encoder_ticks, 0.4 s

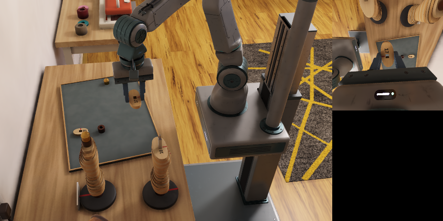R joints 16 15 59 94 -13 79 128, 438 237 315, 1 0 -100, 99 11 1, 36. Torso joints 497. Base. Camera 438 1070 1014, -9 -73 -67, -99 11 1
2234,2216,2719,3114,1899,2943,3506,36,497,0,0,2048

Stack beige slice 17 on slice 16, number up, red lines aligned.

2146,2195,2746,3136,1914,2937,3624,31,497,0,0,2048
